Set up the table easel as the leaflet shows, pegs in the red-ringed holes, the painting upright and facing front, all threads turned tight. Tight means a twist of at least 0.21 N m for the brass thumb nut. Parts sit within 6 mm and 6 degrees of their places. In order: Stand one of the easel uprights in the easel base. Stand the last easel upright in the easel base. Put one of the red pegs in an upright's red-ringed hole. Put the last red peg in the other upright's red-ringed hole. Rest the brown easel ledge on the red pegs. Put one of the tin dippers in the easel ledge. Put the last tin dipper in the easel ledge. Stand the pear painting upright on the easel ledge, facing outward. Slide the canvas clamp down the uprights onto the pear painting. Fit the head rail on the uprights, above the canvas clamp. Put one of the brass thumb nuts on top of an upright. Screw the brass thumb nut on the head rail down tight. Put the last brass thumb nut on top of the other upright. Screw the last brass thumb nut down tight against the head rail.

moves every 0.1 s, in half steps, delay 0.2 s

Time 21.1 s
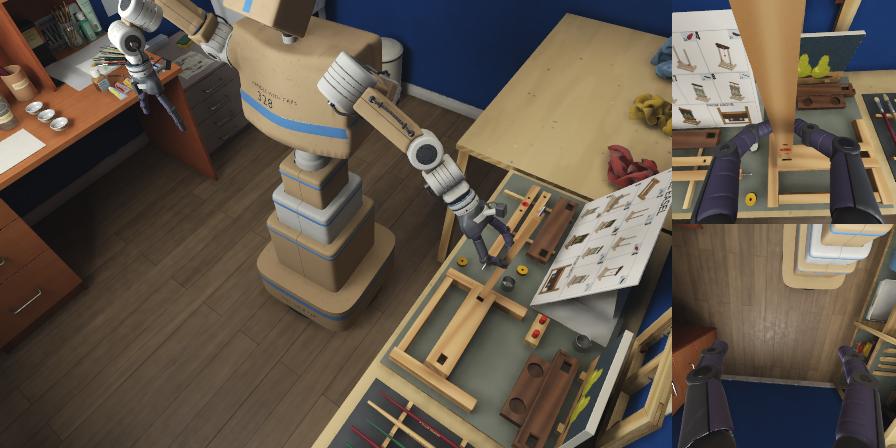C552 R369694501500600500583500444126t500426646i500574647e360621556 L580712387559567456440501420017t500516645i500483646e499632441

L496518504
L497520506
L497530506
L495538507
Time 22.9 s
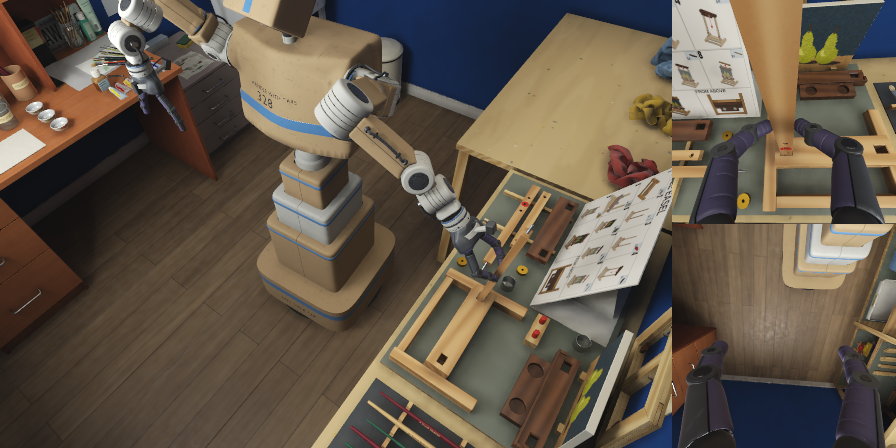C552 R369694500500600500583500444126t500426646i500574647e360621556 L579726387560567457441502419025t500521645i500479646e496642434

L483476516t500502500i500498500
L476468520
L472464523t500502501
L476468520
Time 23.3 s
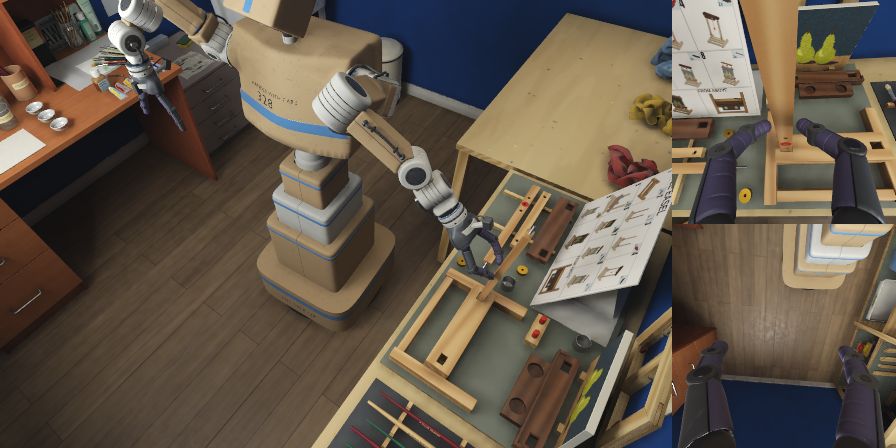C552 R369694501500600500583500444126t500426646i500574647e360621557 L576722390560567457440502420030t500523645i500477646e494639438

L481476516
L489486511i500499500
hold
hold
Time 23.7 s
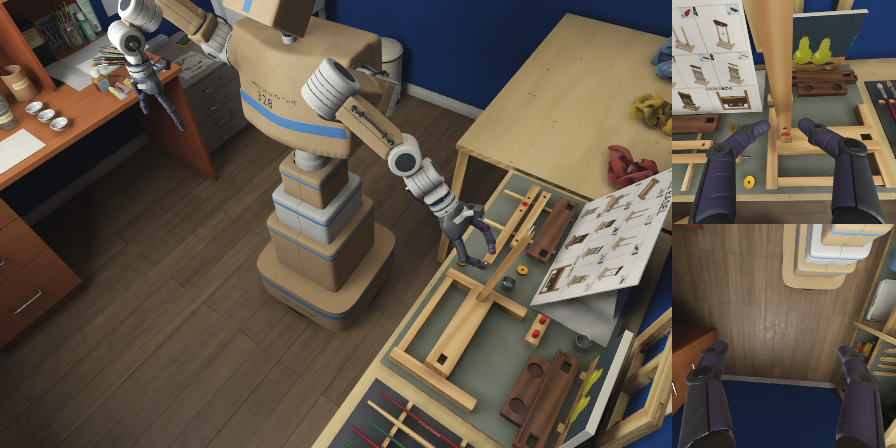C552 R368694501500600500583500444126t500426646i500574647e360621556 L572718392560567456440502420032t500525646i500476646e490636442

hold
L503504510508506501500t500497499i500504499
L506512518518512500500t500489496i500516495
L511518527526518499500t500495499i500506499
L511520529530520499500t500488496i500517494
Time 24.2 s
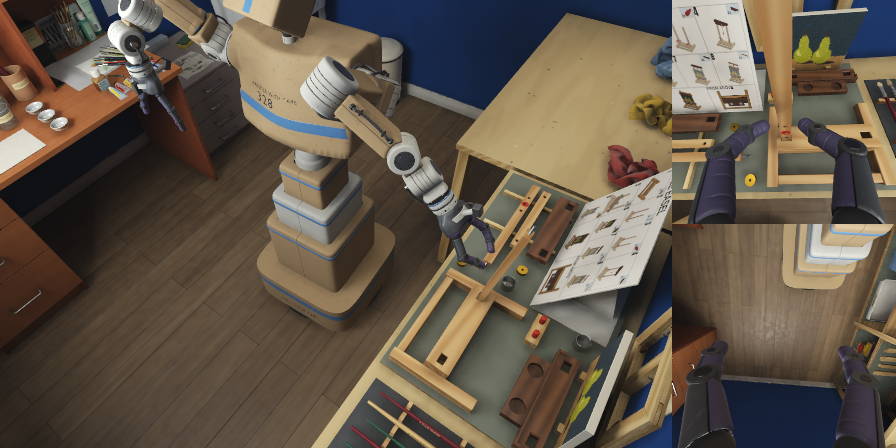C552 R368694501500600500583500444126t500426646i500574647e360621556 L572718394559569458438505422030t500523646i500477646e491634442

L511522533532522499500t500505502i500493503
L509522531534522499500t500506502e527496493
L511522531532520499500
L511522531532522501500
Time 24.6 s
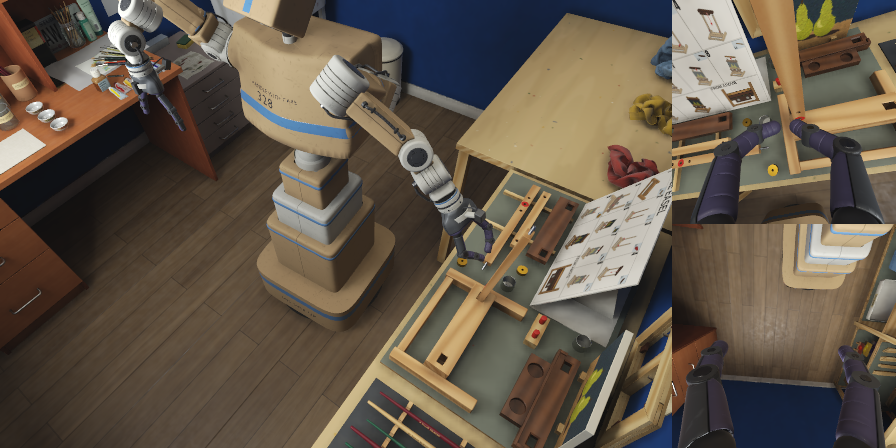C552 R369694501500600500583500444126t500426646i500574647e360621556 L574724400554577465428521434013t500517644i500487644e497633441

L513520533532522501500
L511520533532522501500
L513520533532522501500
L513520533532522503500
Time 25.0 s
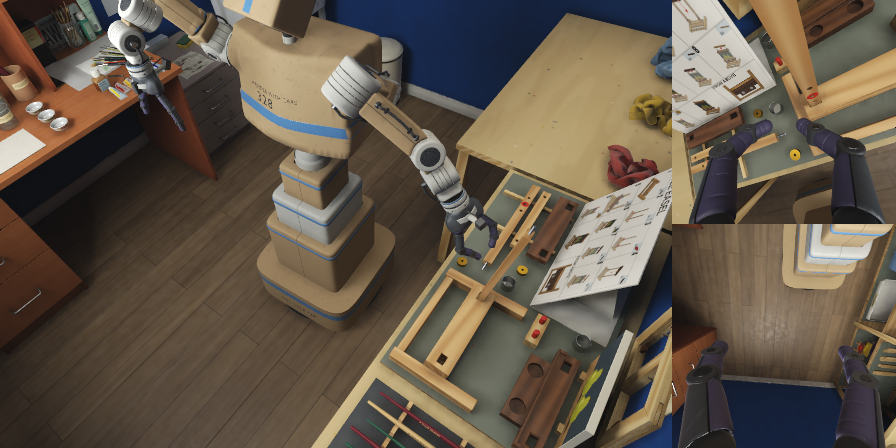C552 R369694501500600500583500444126t500426646i500574647e360621557 L576729406549584476419534453027t500523646i500479646e502634439

L515518535531522505500
L515518535531522505500
L517518534531522505500
L517518534531522505500
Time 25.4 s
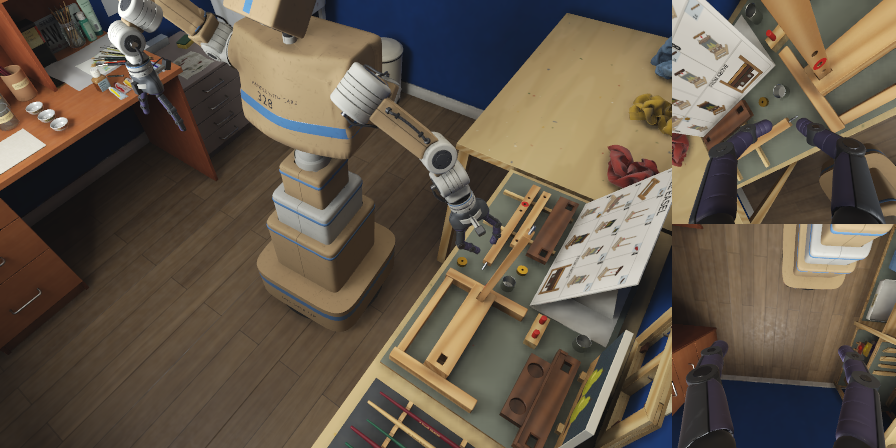C552 R369694500500600500583500444126t500426646i500574647e360621556 L578733412545588487413540472028t500523646i500478646e505636436

L520518536531524505500e527516485
L522520538531524507500
L524520538531522507500
L526518538531522507500
